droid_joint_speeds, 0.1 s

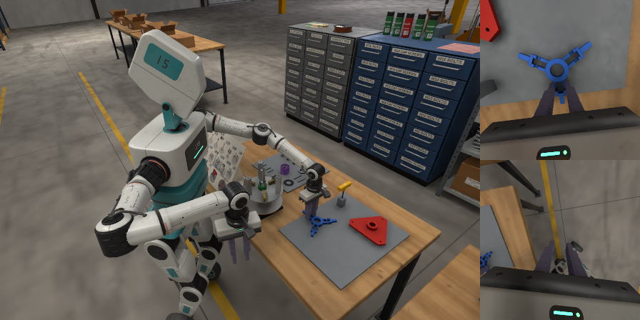R joints 129 66 -122 114 -75 88 -77, 399 -328 1028, 0 0 -100, -86 -50 0, 30. L joints 81 7 -107 37 -81 72 -12, 614 133 804, 0 0 -100, -67 -74 0, 27. Torso joints 385. Base. Camera 579 -878 1789, -24 80 -56, 97 25 -5

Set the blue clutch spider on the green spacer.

[0.00, 0.00, 0.00, 0.00, 0.00, 0.00, 0.00, 0.77, 0.22, 0.14, 0.03, 0.30, 0.01, 0.15, 0.14, 0.89, 0.000, 0.000, 0.000, 0.00]
